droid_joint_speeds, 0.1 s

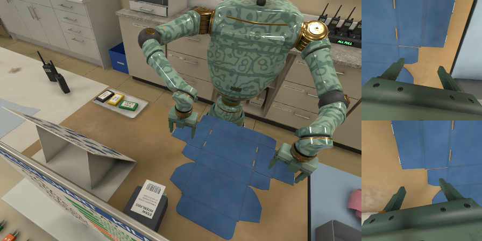R joints 96 35 -108 90 114 -86 81, 511 -191 95, -2 -1 -100, 1 100 -1, 86. L joints 65 26 -50 71 99 -126 59, 576 227 100, 0 0 -100, 29 96 0, 86. Torso joints 332. Base. Camera 1026 -59 717, -67 -18 -72, -30 95 4

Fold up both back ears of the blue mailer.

[-0.16, -0.03, -0.02, -0.08, -0.16, 0.14, -0.06, 0.44, -0.14, -0.02, 0.03, -0.08, -0.21, 0.25, -0.21, 0.44, 0.000, 0.000, 0.000, 0.00]
